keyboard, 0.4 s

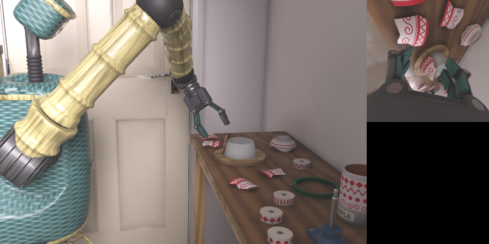R 113 382 1382, 51 79 -34, 81 -58 -14, 77. Camera 459, 0 25 97, 100 0 0

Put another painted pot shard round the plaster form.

> a3 f1 w26 i13 e31 l8 z6
